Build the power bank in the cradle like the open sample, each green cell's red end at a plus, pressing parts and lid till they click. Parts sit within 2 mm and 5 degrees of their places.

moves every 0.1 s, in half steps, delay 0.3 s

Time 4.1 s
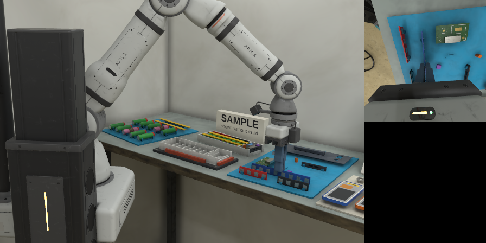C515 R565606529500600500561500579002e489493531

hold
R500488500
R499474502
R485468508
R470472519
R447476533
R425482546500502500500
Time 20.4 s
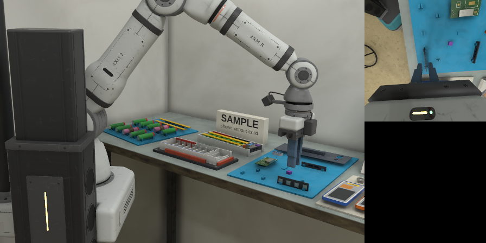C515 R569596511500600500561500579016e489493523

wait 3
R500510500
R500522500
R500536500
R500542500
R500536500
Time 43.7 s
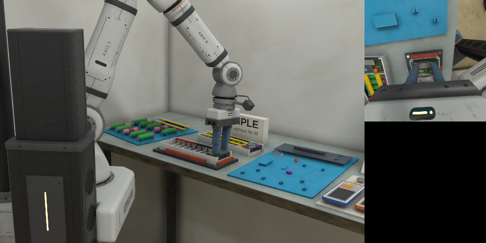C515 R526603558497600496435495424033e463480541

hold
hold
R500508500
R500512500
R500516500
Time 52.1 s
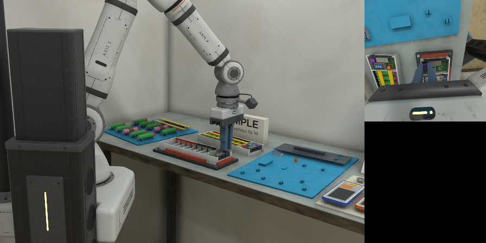C515 R531603563501600500436500423011e466481543

hold
R500500500500500500510
R500500500500500500507
hold
hold
hold
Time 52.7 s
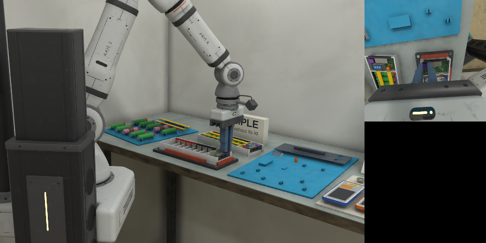C515 R531603563500600500435500424014e466481543

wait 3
R497496500
R493494502500500500482
hold
R499498502
hold
R500500500
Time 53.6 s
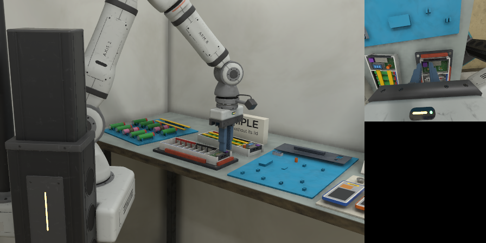C515 R530602563500600500435500424013e465481542

R500506500
R500512500
hold
hold
hold
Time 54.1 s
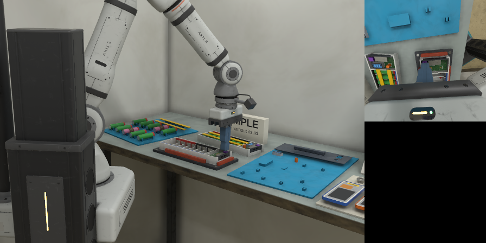C515 R530603563500600500435500424000e466481543

R500508500
R500512500
R500516500
R500518500
R500518500
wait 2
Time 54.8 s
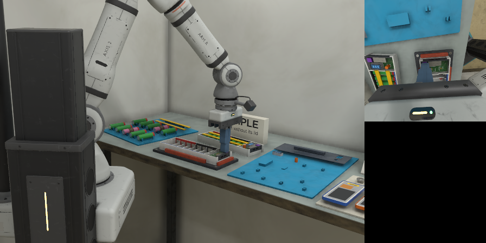C515 R530604563501600500435501424000e466481543

R500508500
R502492501
R504466501500496500500
R511442502500488500500
R530448508500468500500
R554470518500448500540
R569494521500432500500
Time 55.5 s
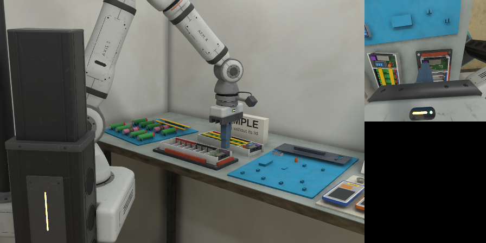C515 R531597563500600500439500421000e463480542

R578508523500420500500
R582512524500416500500
R584512526500414500500
R584512526500414500500
R582512524500416500500
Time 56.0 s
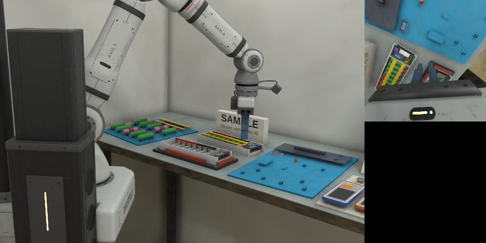C515 R550595569500600500499500400024e475486546

R571510522500426500500
R558508519500438500500
R542506513501456498500
R526504507501474498500
R511500502500488497500
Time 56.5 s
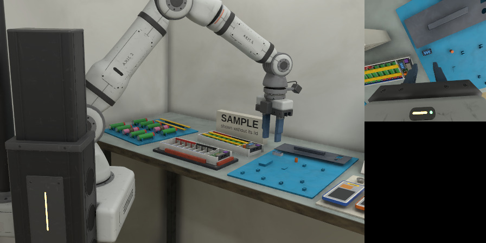C515 R570598575499600500566500425040e492497551

hold
R499498502500500500500
hold
R500500500
hold
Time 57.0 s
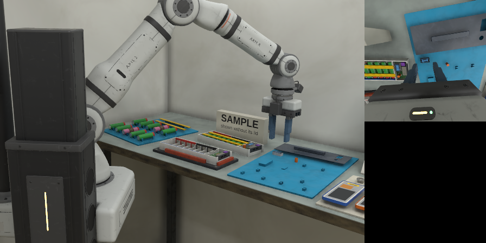C515 R574598576500600500575500434040e494499551

hold
R500512500
R500524500500502500500
R500536500
R499542502
R499538502
R500526500
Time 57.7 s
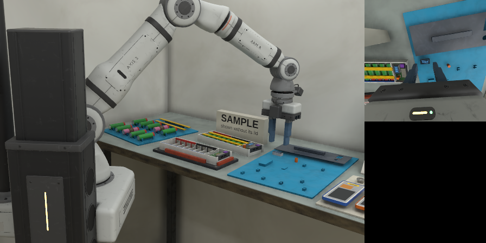C515 R574603576500600500574500433040e495501552

R498512499
hold
R500500500
R500500500500500500467
hold
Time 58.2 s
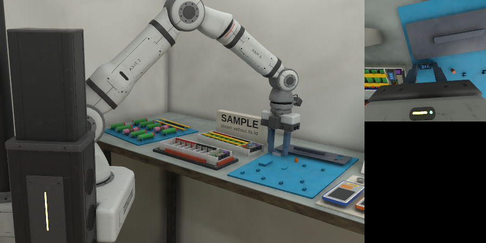C515 R573609576500600500574500433040e497503553

hold
hold
hold
hold
hold
hold
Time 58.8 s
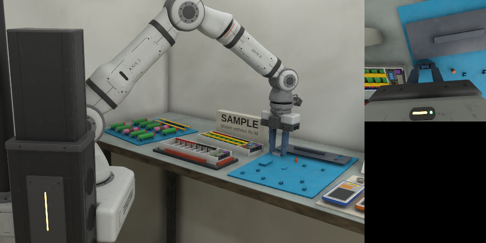C515 R573609576500600500574500433029e497503553

R500488500
R498476499500498500500
R487466497500488500500
R474464493500474500500
R452472488500456500500
R435486483500440500500
R421492478500426500500
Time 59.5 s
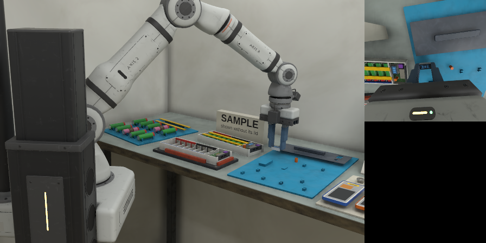C515 R571602576500600500581500441029e493499551

R410492475500416500500
R406490474499412502500
R408490475499412502500
R409492476500412503500
R412492476502416501500
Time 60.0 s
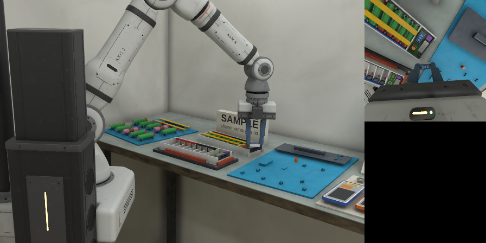C515 R549599570501600500600499508029e477487546

R428494479500430500500
R445496484500446500500
R465504491499466502500
R481512494499484502500
hold
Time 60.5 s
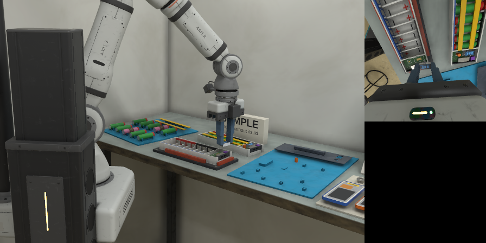C515 R528598564501600500571499571029e460479541

R500504500500498500500
R500500500
hold
hold
hold
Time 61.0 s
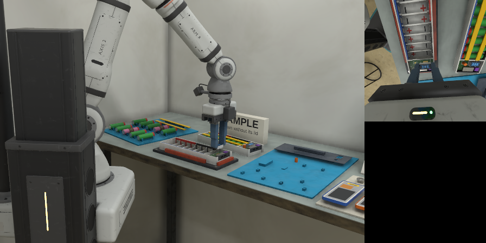C515 R525600563500600500565500576029e460479541

hold
R500506500
R502514501500498500500
R502518501
R499516502
hold
R500502500
hold
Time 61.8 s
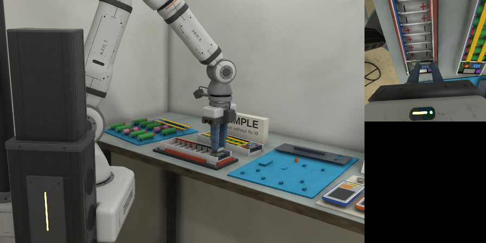C515 R525603563500600500564500576029e462480542

hold
R500500500500500500510
R500500500500500500507
hold
hold
hold
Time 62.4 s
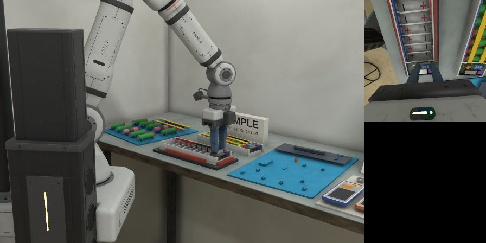C515 R525603563500600500564500576034e462480542

hold
hold
hold
R500496500
R500492500500500500478
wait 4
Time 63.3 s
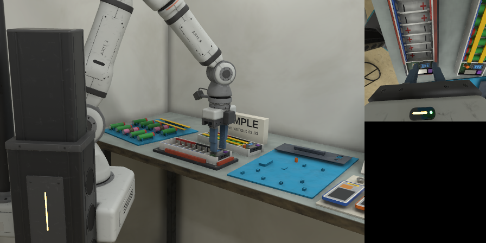C515 R525602563500600500564500576036e461480542

hold
hold
R500506500
R500510500
R500508500
hold
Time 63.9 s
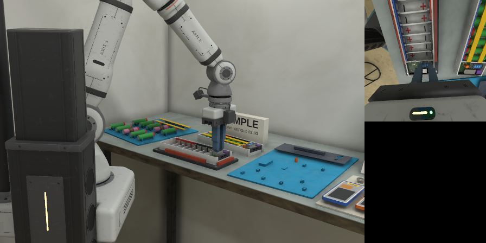C515 R525602563500600500564500576014e462480542

hold
R500508500
R500512500
R500516500
R500518500
R500518500
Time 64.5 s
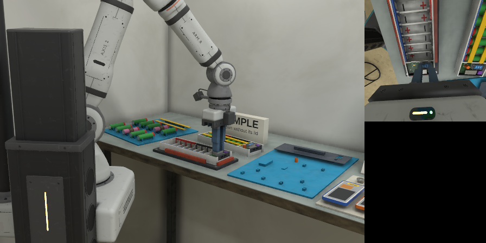C515 R525603563500600500564500576014e463480542

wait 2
R500506500
R501492498
R507466498
R517444499
R542454497
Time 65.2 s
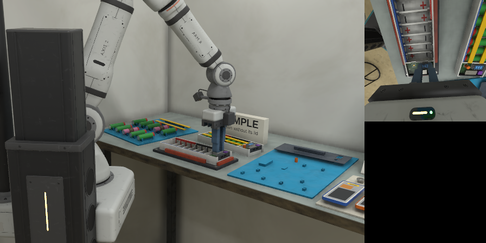C515 R525604563500600500564500576014e462480542

R569476497500502500505
R592494495
R603504495
R610508493
R614510494
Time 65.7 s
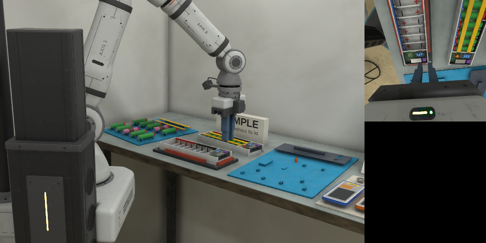C515 R537594563500600500565500576015e467481542

R614508494500502500500
R612508494
R599508493
R582508495
R556504496
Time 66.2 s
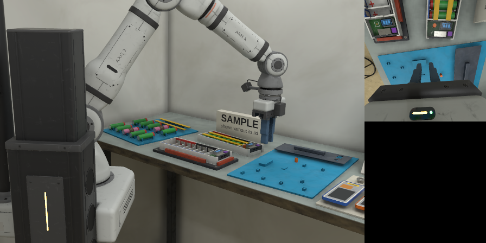C515 R567596561499600500566501575019e490495544

R534502498
R514500499
hold
hold
hold
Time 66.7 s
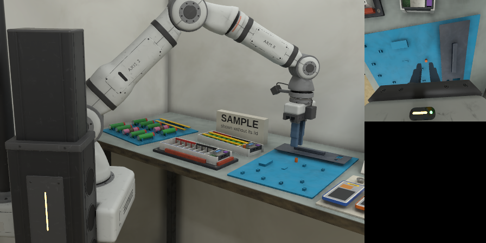C515 R584597560499600500566501575019e500503544

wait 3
R500510500
R499522502
R499536502
R499542502
R500538500
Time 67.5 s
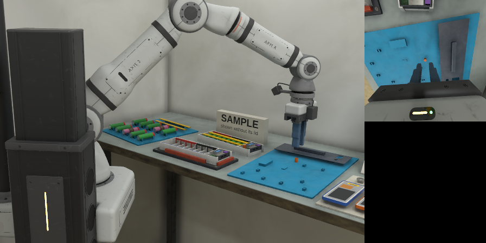C515 R584599560500600500566500575019e501504545

R500526500
R500512500
hold
hold
R498500499500500500481
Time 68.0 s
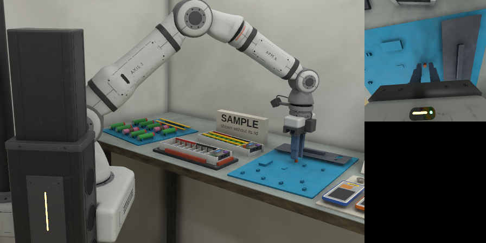C515 R584608560500600500566500575019e503506545

hold
hold
hold
hold
hold
